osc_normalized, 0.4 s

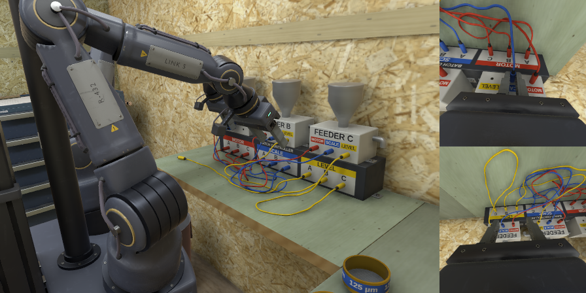R 425 -147 956, 64 0 -76, -1 100 0, 59. L 578 211 905, 42 0 -91, -2 100 -1, 12. Base. Camera -126 -678 1180, 56 77 -30, 80 -60 -5

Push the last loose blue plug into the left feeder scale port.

[0.003, 0.002, -0.002, 0.000, 0.000, 0.000, -0.08, 0.001, -0.001, -0.002, 0.000, 0.000, 0.000, 0.60, 0.002, 0.000, 0.000]
